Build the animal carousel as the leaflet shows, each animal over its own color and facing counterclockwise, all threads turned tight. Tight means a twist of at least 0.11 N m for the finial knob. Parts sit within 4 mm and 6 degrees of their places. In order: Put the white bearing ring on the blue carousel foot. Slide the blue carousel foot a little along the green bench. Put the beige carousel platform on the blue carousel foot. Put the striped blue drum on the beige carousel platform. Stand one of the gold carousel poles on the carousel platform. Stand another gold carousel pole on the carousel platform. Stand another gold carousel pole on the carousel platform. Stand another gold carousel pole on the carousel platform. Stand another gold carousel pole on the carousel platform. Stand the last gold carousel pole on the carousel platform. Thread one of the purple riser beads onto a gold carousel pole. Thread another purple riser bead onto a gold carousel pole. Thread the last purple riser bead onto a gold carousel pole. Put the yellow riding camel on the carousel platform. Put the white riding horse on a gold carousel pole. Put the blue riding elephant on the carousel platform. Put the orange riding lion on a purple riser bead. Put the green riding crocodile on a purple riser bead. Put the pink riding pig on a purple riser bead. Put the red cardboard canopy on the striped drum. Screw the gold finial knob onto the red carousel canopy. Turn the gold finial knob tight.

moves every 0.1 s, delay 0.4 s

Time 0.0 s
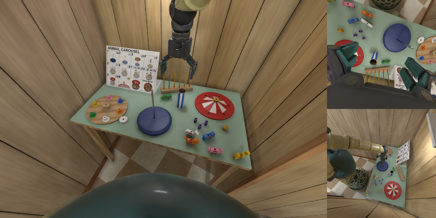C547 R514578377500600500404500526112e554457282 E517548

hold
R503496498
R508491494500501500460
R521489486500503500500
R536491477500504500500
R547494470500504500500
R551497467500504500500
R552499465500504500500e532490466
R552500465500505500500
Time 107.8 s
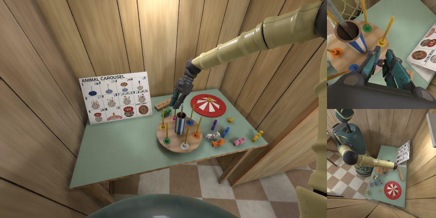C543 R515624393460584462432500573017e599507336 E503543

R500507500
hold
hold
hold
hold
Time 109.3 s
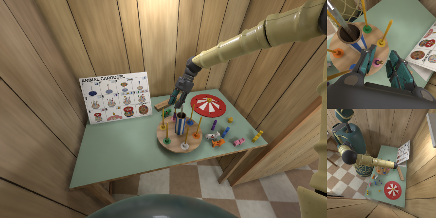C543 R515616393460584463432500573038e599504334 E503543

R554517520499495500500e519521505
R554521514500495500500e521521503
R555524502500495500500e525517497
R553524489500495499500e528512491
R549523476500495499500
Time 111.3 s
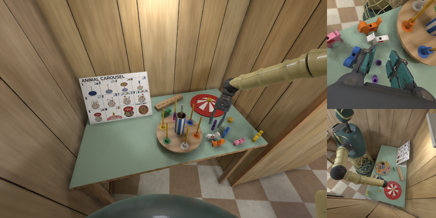C543 R577647382471584454415500553038e632521325 E503543

R500521500
R499518500
R500512500
R500506500
hold
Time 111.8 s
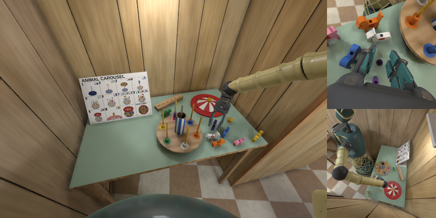C543 R577653382471584454415500553038e632523327 E503543

hold
R499499500500500500462
hold
hold
hold
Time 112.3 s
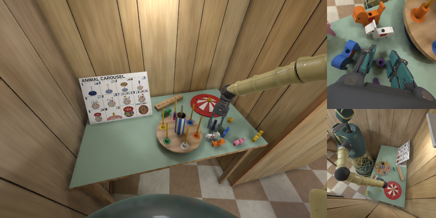C543 R577657383471584454415500553038e631527329 E503543

hold
hold
R500490500e504496495
R499479499e505490491
R496464497e504480486
R492454495
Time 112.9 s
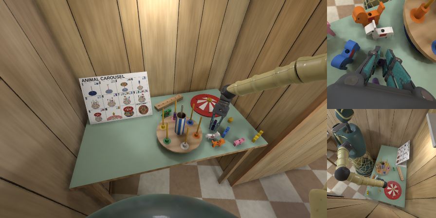C543 R577657383471584454415500553017e631527329 E503543

R486447492
R480446488e498468480
R476448485e498470480
R474450483e496471480
R471452481e494471481
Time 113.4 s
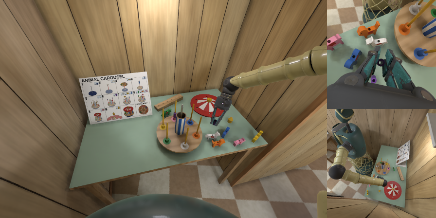C543 R575641381471584454415500553017e632519323 E503543

R468454480e493472481
R467455479e492474482
R467459479
R470469481
R474480484
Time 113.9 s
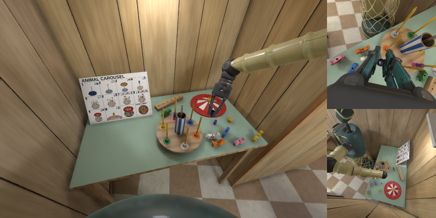C543 R562614372471584454415500553017e631502312 E503543

R482495490
R491507495
R497508499
hold
hold
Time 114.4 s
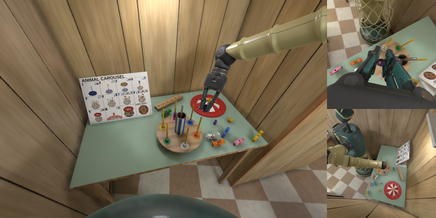C543 R546597362472584454415500553017e626489304 E503543

hold
R500506499
R500512499
R500514499e503508506
R500514500
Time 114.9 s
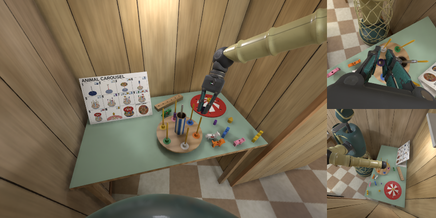C543 R545599361471584454415500553017e625489306 E503543

R500513500
R499515500
R499523500
R500532500
R500542500e500519519
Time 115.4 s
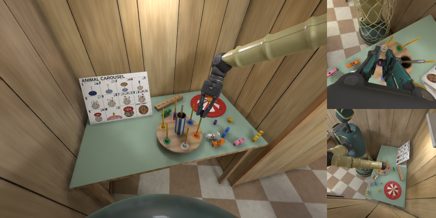C543 R545606361471584454415500553017e625492308 E503543

R500548500e500524522
R500546499e498523521
R500540500e497519518
R500529499
R500518499500501500521
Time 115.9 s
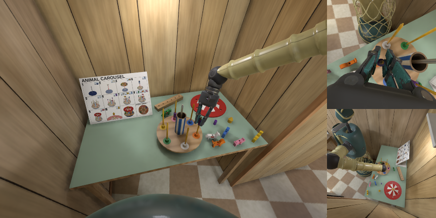C543 R545623361471584453415501553017e624498315 E503543

R499508500
R499502500
hold
hold
hold
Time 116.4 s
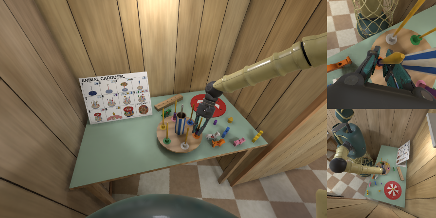C543 R545639361471583453416500554027e622508324 E503543

R500500500
hold
hold
R500490500
R500478500
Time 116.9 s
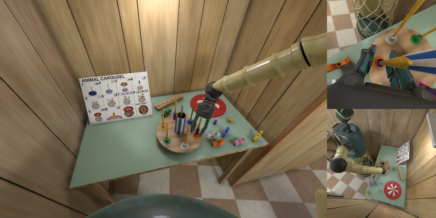C543 R545639361471583453416500554038e622508324 E503543

R499462500e504481482
R499451499e505477477
R500447500500499500500e505475475
R501450501e504479476
R508460507500498500500e504487483
